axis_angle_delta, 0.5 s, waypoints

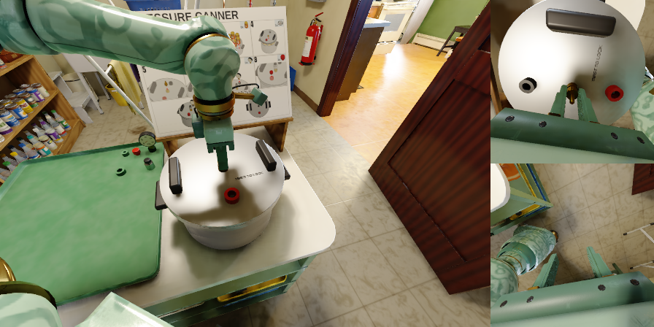R 370 -370 196, 0 0 -100, 43 -90 0, 54. L 442 178 185, 0 -1 -100, -86 -51 0, 20. Base. Head 21 46. Camera 185 27 475, 65 25 -72, 35 -94 0

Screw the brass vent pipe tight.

right position: 0.0 0.1 0.0
left position: -0.1 0.2 0.1; rotation: 0.00 0.00 -1.00 60.3; gripper: 0.0
base: 0.0 0.0 0.0
